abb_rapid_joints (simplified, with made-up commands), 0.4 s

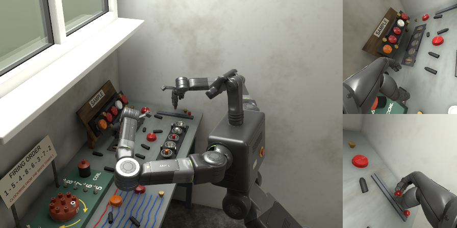R joints 101 64 -91 101 -129 92 -90, 549 -427 88, 3 -5 -100, 58 -81 6, 10, tips 15 33 124, 24 58 125, 6 59 125, -10 43 56, -22 42 51. L joints 102 44 -78 106 76 -71 33, 540 121 154, 0 0 -100, -87 50 0, 74, tips 15 -2 124, 24 -91 125, 6 -91 125, -10 -40 66, -21 -39 60. Torso joints 191. Base. Camera -294 1261 1132, 39 -77 -51, -88 -47 2
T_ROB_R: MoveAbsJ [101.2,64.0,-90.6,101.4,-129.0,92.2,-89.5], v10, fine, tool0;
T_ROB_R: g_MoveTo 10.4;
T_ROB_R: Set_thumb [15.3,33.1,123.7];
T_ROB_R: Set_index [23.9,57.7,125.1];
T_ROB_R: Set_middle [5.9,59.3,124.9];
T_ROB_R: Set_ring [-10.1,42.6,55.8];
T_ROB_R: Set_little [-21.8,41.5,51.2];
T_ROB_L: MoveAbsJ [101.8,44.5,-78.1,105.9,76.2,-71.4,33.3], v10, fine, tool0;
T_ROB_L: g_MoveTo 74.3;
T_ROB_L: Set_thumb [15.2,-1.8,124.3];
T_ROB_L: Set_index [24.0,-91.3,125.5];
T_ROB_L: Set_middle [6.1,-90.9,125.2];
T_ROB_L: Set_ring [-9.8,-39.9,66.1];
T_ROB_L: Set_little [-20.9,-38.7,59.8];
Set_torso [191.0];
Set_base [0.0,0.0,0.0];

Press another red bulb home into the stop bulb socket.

T_ROB_R: MoveAbsJ [103.4,66.1,-88.0,113.8,-125.3,90.8,-97.4], v200, fine, tool0;
T_ROB_R: g_MoveTo 0.0;
T_ROB_R: Set_thumb [17.0,47.4,118.9];
T_ROB_R: Set_index [22.3,50.2,122.3];
T_ROB_R: Set_middle [5.6,51.4,121.7];
T_ROB_R: Set_ring [-10.2,43.6,55.5];
T_ROB_R: Set_little [-21.5,41.8,50.8];
T_ROB_L: MoveAbsJ [101.8,44.5,-78.2,105.9,76.2,-71.4,33.3], v10, fine, tool0;
T_ROB_L: g_MoveTo 74.5;
T_ROB_L: Set_thumb [15.3,-1.9,124.3];
T_ROB_L: Set_index [24.0,-91.5,125.5];
T_ROB_L: Set_middle [6.1,-91.1,125.2];
T_ROB_L: Set_ring [-9.9,-40.0,66.0];
T_ROB_L: Set_little [-20.6,-38.6,59.8];
Set_base [-0.1,0.1,0.0];
